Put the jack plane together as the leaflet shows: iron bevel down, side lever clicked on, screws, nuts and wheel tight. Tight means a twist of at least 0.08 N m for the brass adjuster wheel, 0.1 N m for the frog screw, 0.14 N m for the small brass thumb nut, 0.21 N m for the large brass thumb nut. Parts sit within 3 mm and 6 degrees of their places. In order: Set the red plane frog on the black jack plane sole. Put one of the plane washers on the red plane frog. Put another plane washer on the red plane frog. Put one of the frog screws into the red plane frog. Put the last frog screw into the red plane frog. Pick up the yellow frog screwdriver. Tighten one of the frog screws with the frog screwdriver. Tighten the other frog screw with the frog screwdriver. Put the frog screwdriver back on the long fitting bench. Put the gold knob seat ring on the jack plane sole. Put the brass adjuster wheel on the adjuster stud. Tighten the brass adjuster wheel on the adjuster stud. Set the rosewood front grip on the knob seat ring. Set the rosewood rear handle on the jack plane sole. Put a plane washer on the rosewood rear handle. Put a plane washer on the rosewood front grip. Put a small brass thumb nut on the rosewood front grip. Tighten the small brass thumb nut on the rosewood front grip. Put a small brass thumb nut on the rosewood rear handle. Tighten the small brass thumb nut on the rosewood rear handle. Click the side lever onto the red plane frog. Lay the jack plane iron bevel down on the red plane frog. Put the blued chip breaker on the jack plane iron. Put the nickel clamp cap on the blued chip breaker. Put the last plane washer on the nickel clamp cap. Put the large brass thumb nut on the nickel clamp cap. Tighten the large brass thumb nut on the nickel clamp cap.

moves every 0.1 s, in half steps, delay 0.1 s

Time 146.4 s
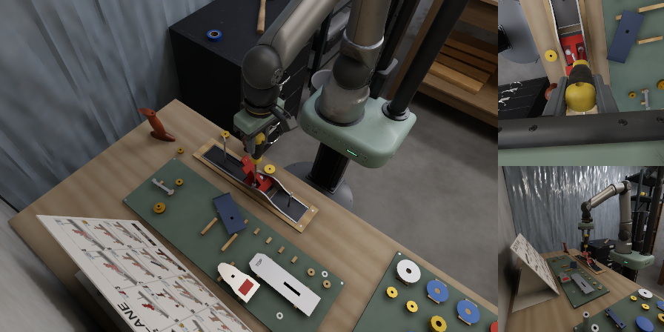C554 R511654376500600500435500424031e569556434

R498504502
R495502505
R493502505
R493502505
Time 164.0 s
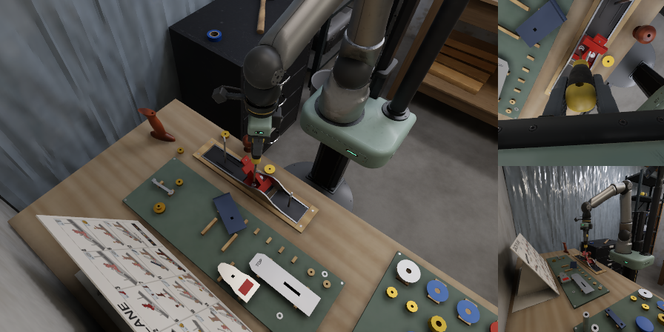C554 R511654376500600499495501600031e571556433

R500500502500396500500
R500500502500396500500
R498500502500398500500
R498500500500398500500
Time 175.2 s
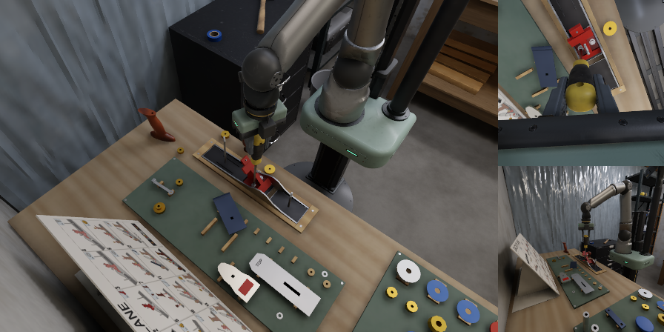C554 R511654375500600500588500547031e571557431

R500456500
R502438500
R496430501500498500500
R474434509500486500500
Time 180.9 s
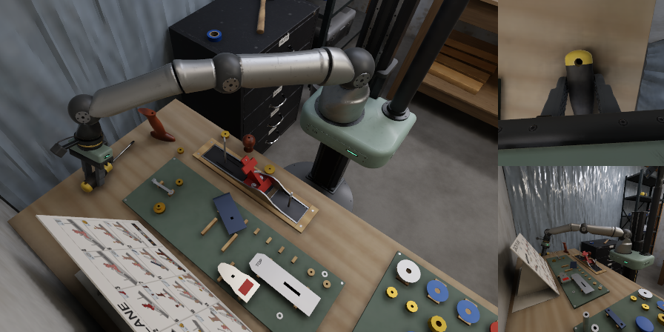C554 R396701379484594470411500546046e491635421

hold
hold
hold
R503482505498500500500
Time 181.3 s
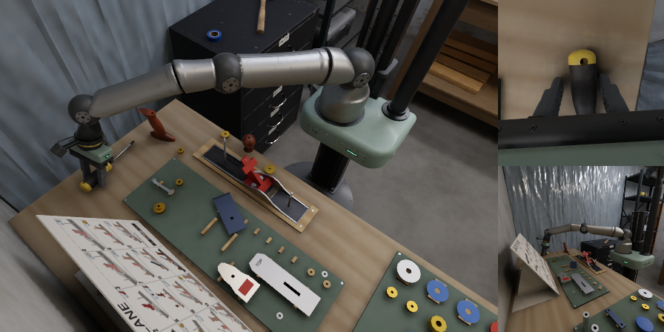C554 R396701379484594470411500546046e491635421

R508460512498500500494
R519442518
R533438519
R562446515504502499500
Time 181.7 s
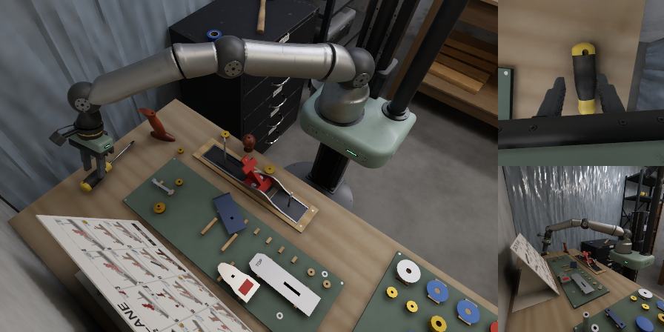C554 R398692382484594470411500546040e493625423

R590462511507504495500
R603470508508504493500
R602474512508504493500
R602474510508504493500
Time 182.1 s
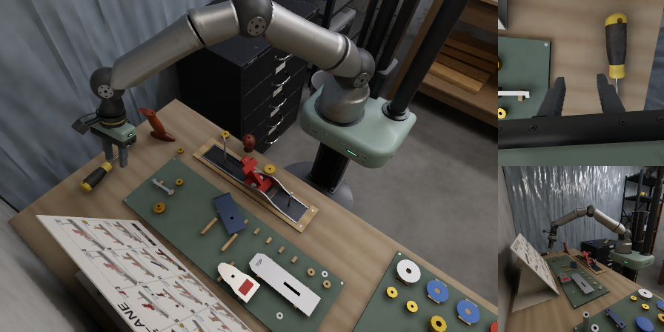C554 R418683385486596474413500548040e505598425

R603474508510504494500
R602476510510506494500
R602476510508506493500
R602474510508504493500
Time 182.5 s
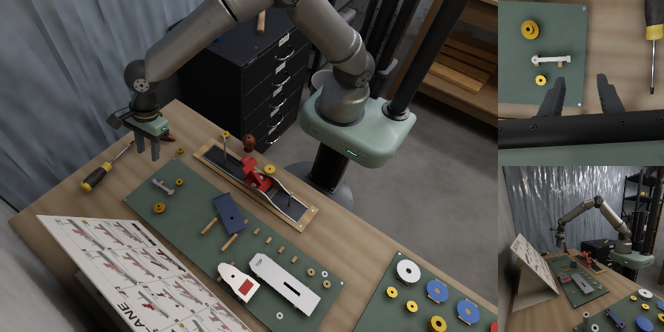C554 R441677387488597480415500552040e521580425

R602474510508504493500
R603474508507504495500
R603474508507504495500
R603474508508504493500
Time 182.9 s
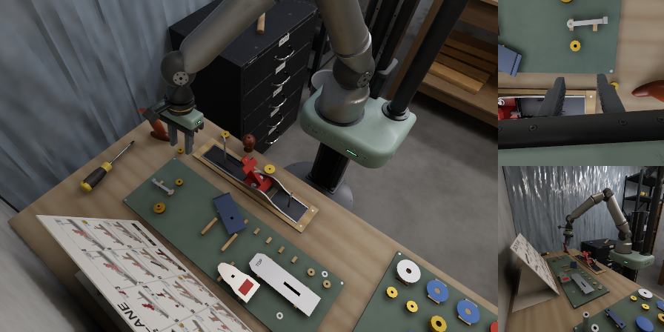C554 R464671389490598485416500555040e539567427

R601474507510504492500
R601472507510506494500
R603474508508506493500
R602474510508504493500
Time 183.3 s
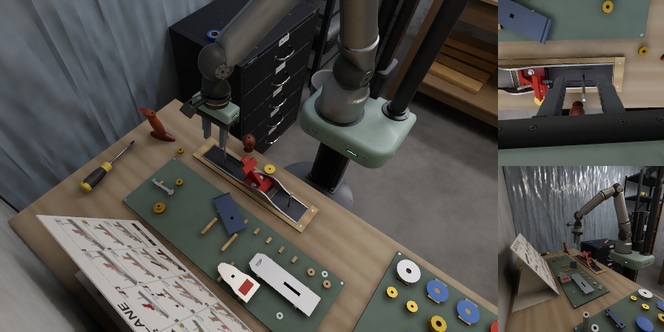C554 R487665390494599491419500558040e556560431

R603476508508504493500
R603484508510506494500
R601498507510506494500
R589530507508504493500
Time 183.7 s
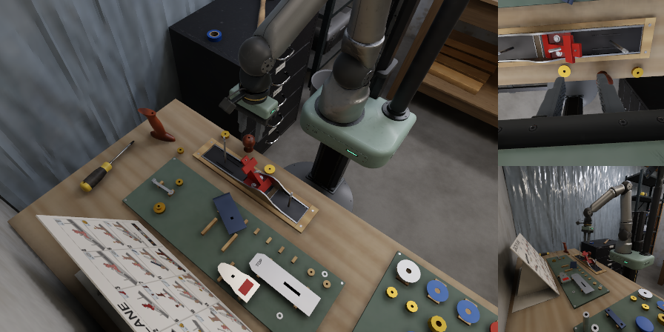C554 R510661392497600497421500561040e571555440

R571562505
R538586502
R515598499
R502598498
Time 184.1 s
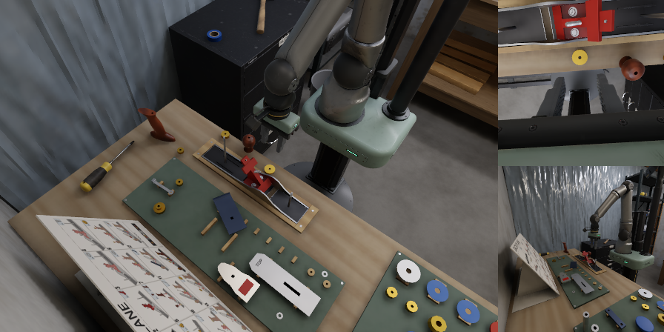C554 R523676393499600500422500562040e573555439

R500586500
R500560502500500500500
R500532500
R500512500
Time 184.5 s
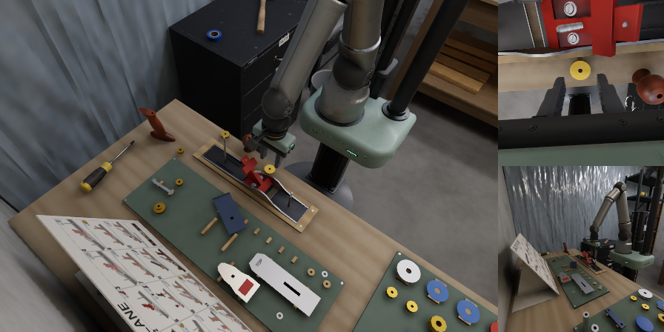C554 R523693393500600500422500562040e561559428

hold
hold
R500518500
R500538498
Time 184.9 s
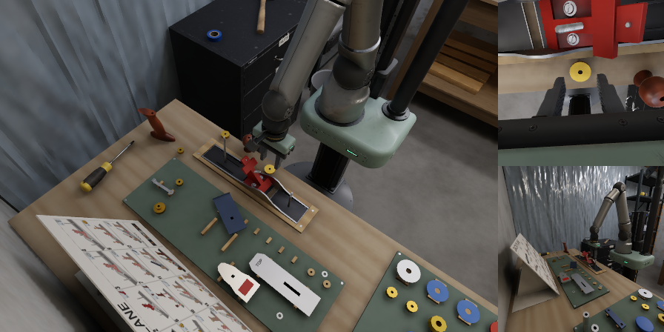C554 R523694393500600500422500562040e560559427

R500538498
R502526500
R500518500
R500514500
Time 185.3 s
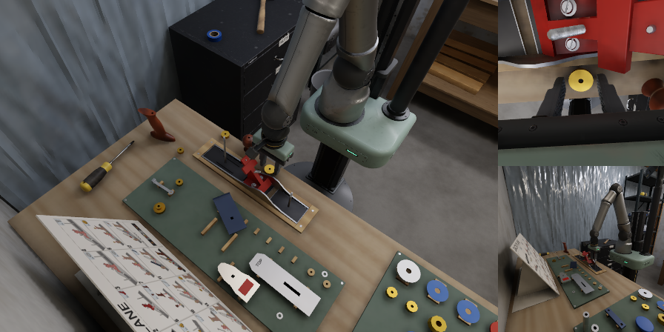C554 R523701393500600500422500562040e554562422

R500508500
hold
hold
R500500500500500500497
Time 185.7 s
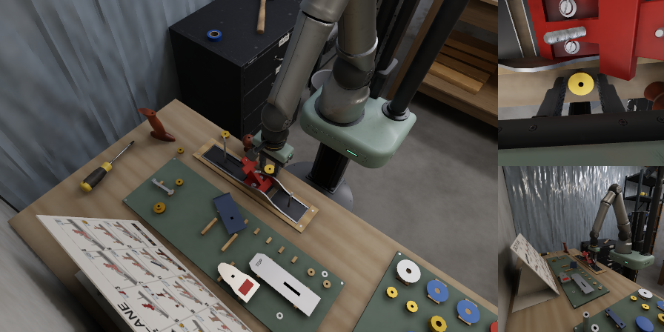C554 R523703393500600500422500562040e553563420

hold
R500500500500500500497
R500500500500500500497
R500500500500500500497
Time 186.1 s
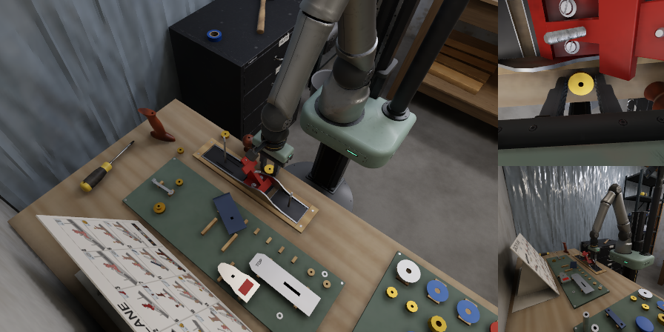C554 R523703393500600500422500562034e553563420

R500500500500500500497
R500500500500500500497
hold
R500500500500500500497
R500500500500500500497
R500500500500500500497
R500500500500500500497
R500500500500500500497
R500494500500500500490
R500470500500500500490
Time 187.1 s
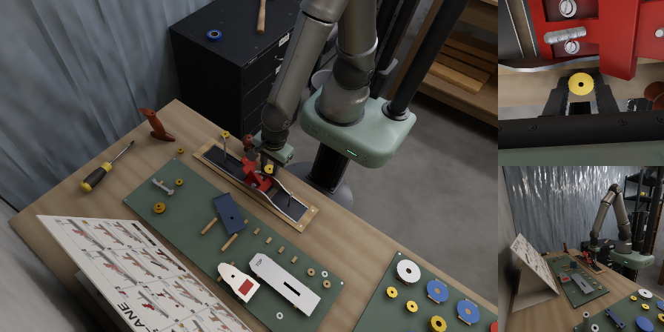C554 R523703393500600500422500562032e553563420

R503446497500500500490
R512432472
R521430441
R529436424
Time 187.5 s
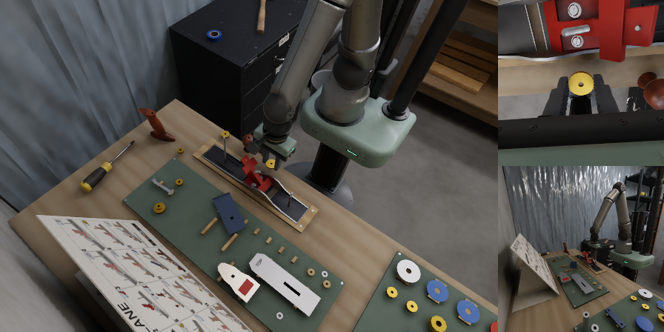C554 R524692390500600500422500562031e561559427

R532444417
R533448415
R530454418
R525484434
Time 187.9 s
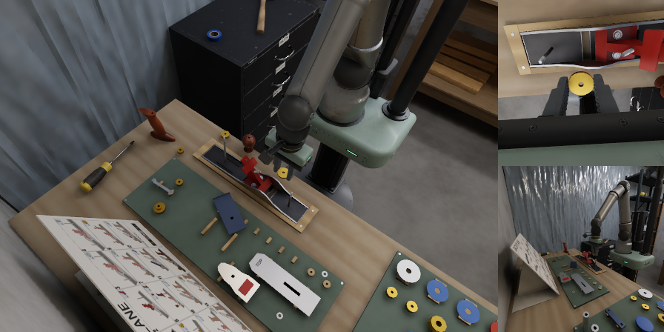C554 R531679372500600500422500562031e567558427

R518518453
R510528473
R504520493
R500510500
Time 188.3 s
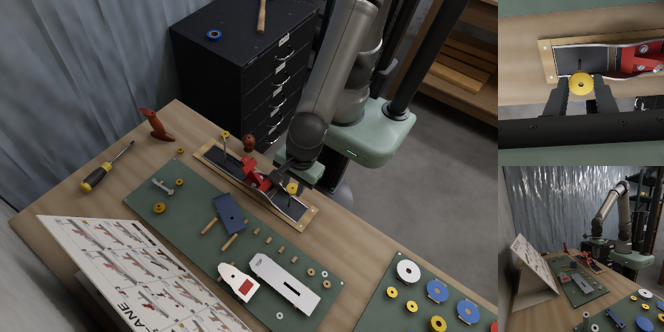C554 R535680361500600500422500562031e565560421

hold
hold
hold
R500504500
R500510500
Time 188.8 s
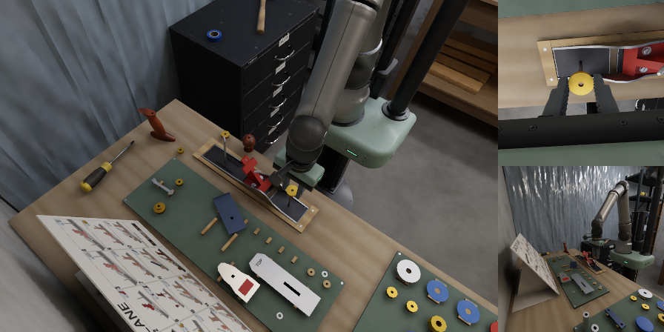C554 R535681361500600500422500562031e565560420

R500512500
R500512500
hold
hold
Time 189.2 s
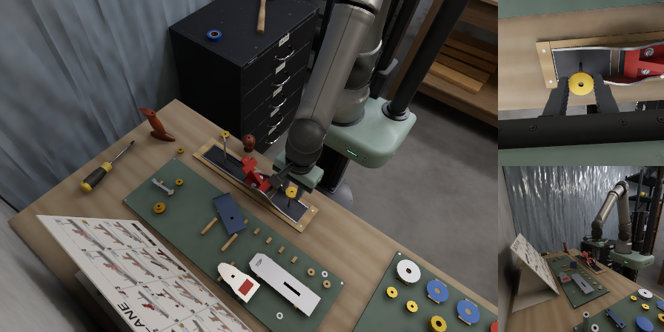C554 R535683361500600500422500562031e564561418

hold
R500514500
R500528500
R500542500
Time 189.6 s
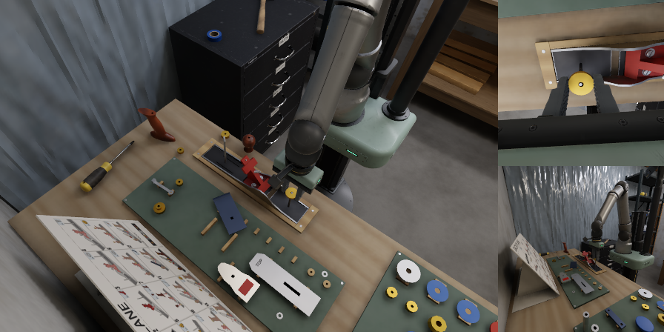C554 R535685361500600500422500562031e563561418

R500550500
R500554500
R500552500
R500538500
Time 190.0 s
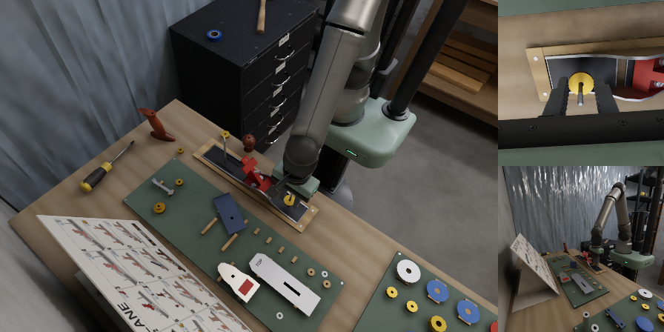C554 R535696361500600500422500562031e559565410

R500520500
R500508500
hold
R500500500
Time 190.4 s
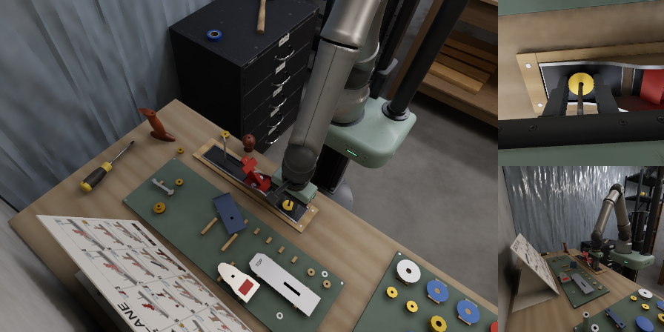C554 R535701361500600500422500562031e557567406

hold
R500500500500502500515
R500500500500502500509
hold
hold
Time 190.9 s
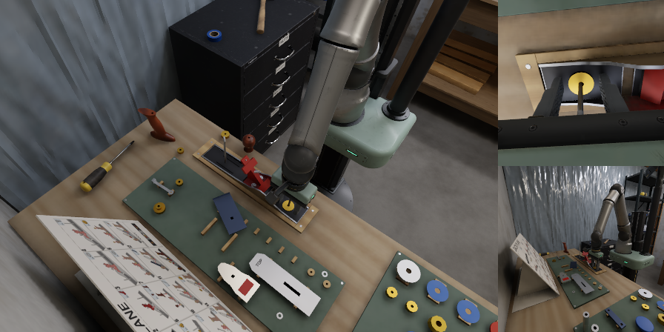C554 R535701361500600500422500563040e557567406

hold
hold
R500472500
R500440500
R500416502
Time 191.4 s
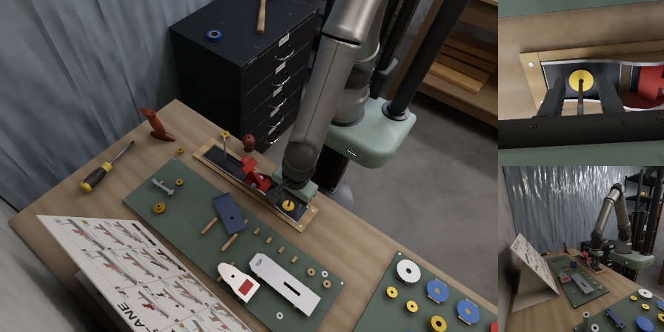C554 R535697361500600500422500563040e558566408

R494408499
R474412498
R449426499502498500500
R423456498
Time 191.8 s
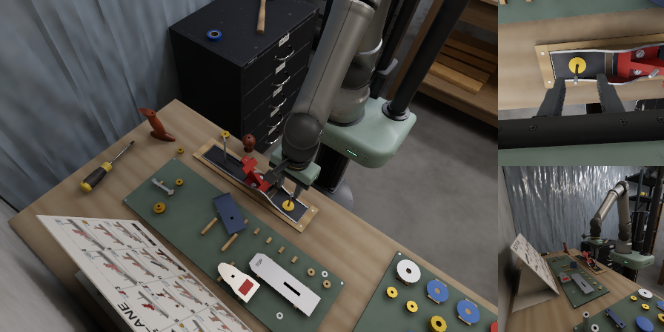C554 R531678361500600500422500562040e565560420

R407484496500496498500
R399502495
R399510495500498500500
R400514497500498502500
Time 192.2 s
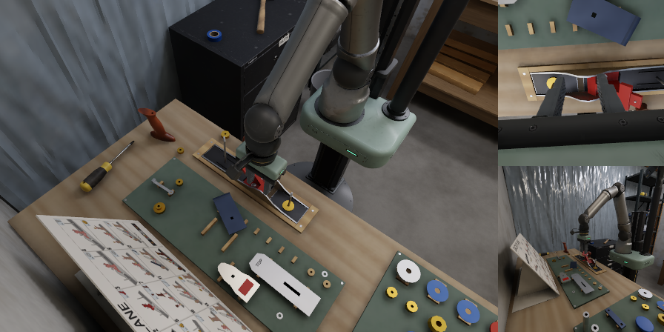C554 R510674360501600500420500561040e558562418

R398514497500498502500
R398512497500496502500
R399512495
R401512495500498500500
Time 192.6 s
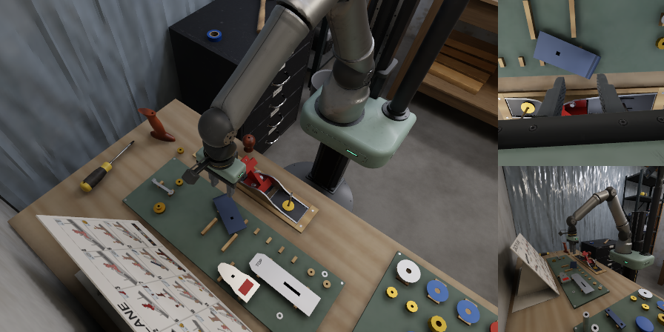C554 R487677360500600500419500559040e545569413

R400512497500498500500
R400512497500496502500
R400512497
R401514495498498502500
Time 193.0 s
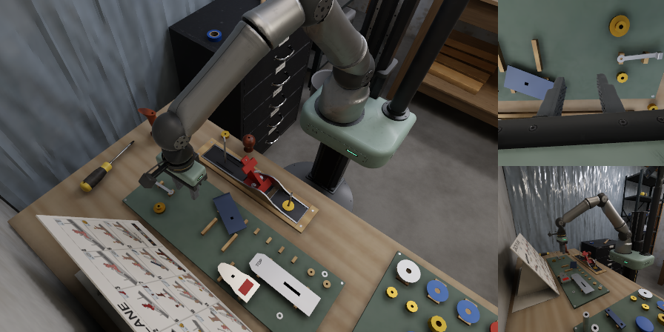C554 R465680359500600500418500557040e531579408

R405520496498498500500
R429536497500498500500
R460550497
R484542499
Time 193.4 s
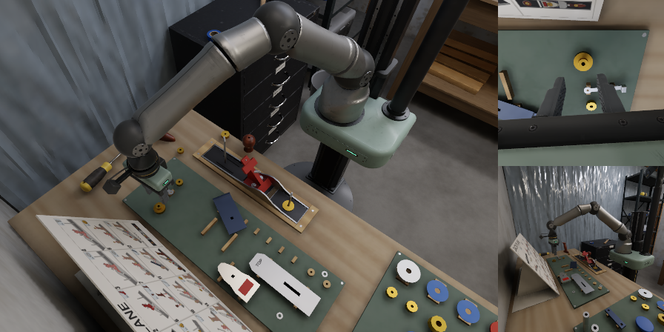C554 R447686358501600500417501555040e518593405

R496526499
R500510498
hold
R500500500
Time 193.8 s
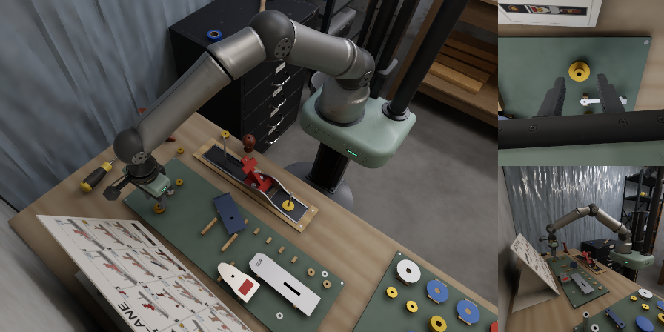C554 R446691358500600500417500555040e515597404

hold
R502504500
R502520500
R502536498
R502538498
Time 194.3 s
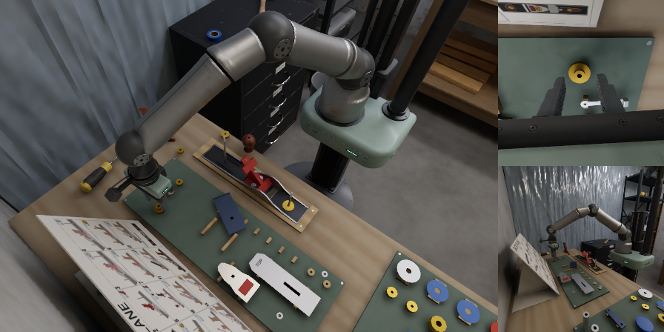C554 R446694358500600500417500555040e515598404

R502528500
R502520500
R500516500
hold
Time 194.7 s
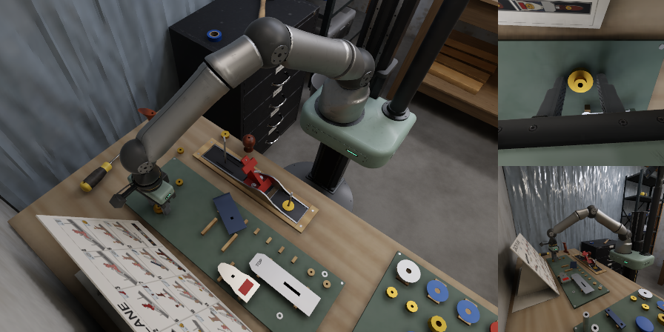C554 R446700358500600500417500555040e514600403

R500502500
R500500500500500500497
hold
R500500500500500500497
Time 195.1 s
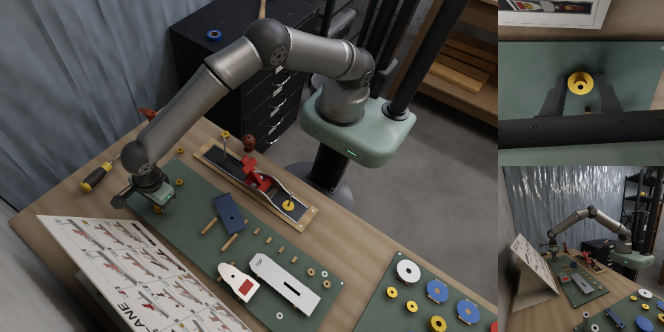C554 R446701358500600500417500555037e514601402

hold
R500500500500500500497
hold
R500500500500500500496
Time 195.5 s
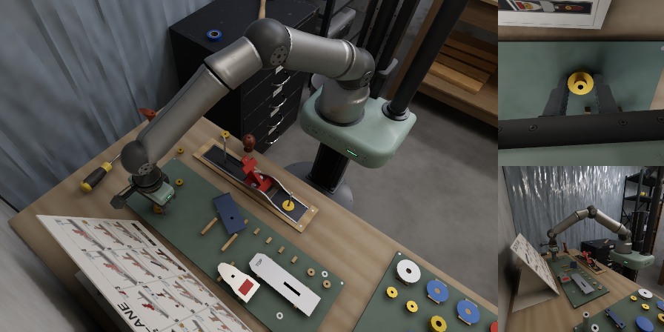C554 R446701358500600500417500555031e514601402

hold
hold
R502470500
R505442505500496500500
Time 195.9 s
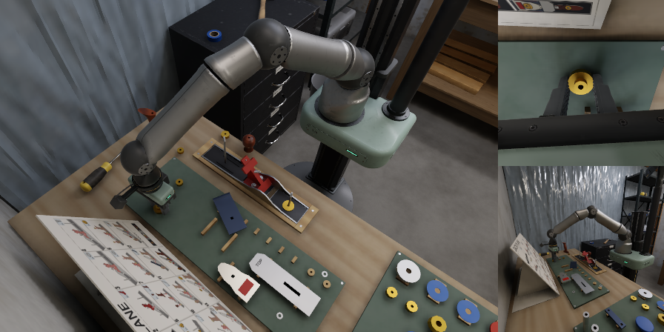C554 R446700358500600500417500555029e514601402

R526434522500476502500
R546442541500454500500
R560446554500442500500
R565452559500436500500
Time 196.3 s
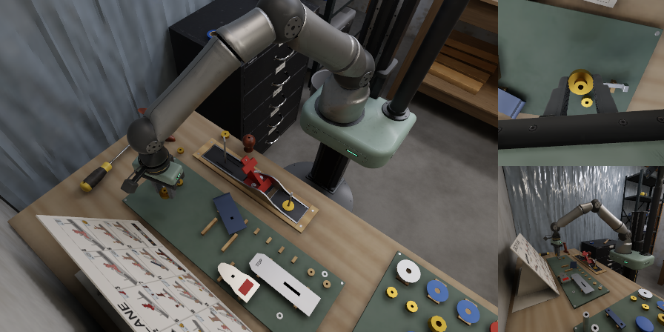C554 R454686364499600500406500534029e519589409

R569454560500434500500
R569454560502436498500
R567454559502436498500
R567454559500434500500
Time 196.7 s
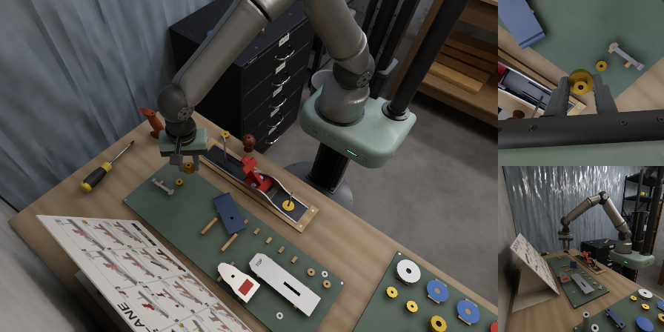C554 R469676377499600500401499484029e531573422

R569454560500434500500
R569456560502436498500
R565460557502436498500
R557472551500438498500
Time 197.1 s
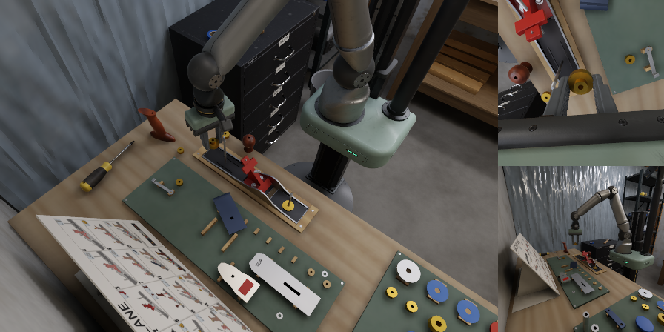C554 R484666391499600500421499439029e546562434

R538510533500462498500
R515544514
R503542503
R502524502
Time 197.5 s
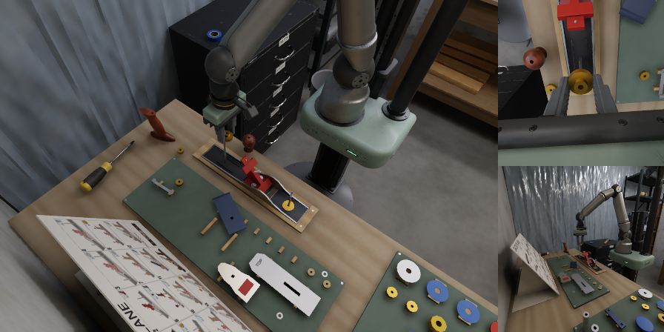C554 R491670397500600500438500422029e553559438

R500514502500500500500
R497514503
R495516505
R492516507
